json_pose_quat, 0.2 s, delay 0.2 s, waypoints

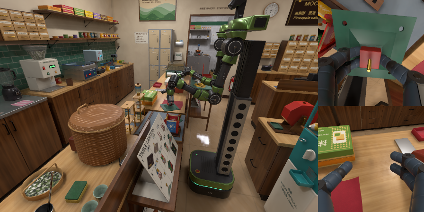R 571 -337 1139, 82 -24 -53, -20 -97 14, 65, tips 0 -42 145, 12 41 146, -12 41 146. L 497 194 1079, -1 1 -100, 49 -87 -2, 28, tips 0 21 144, 12 -24 146, -12 -24 146. Base. Camera 333 1383 1611, 19 -89 -42, -98 -22 1
{"right": {"position": [0.571, -0.337, 1.139], "rotation": [0.109, 0.872, -0.053, 0.475], "gripper": 0.065, "thumb": [0.000, -0.042, 0.145], "index": [0.012, 0.041, 0.146], "middle": [-0.012, 0.041, 0.146]}, "left": {"position": [0.497, 0.194, 1.079], "rotation": [0.009, -0.967, -0.255, 0.005], "gripper": 0.028, "thumb": [0.000, 0.021, 0.144], "index": [0.012, -0.024, 0.146], "middle": [-0.012, -0.024, 0.146]}, "base": [0.000, 0.000, 0.000]}

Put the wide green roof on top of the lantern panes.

{"right": {"gripper": 0.066, "thumb": [0.000, -0.043, 0.146], "index": [0.012, 0.042, 0.147], "middle": [-0.012, 0.042, 0.147]}, "left": {"position": [0.476, 0.260, 1.111], "rotation": [0.013, -0.880, -0.476, 0.012], "gripper": 0.013, "thumb": [0.000, -0.002, 0.135], "index": [0.012, -0.005, 0.140], "middle": [-0.012, -0.003, 0.139]}}
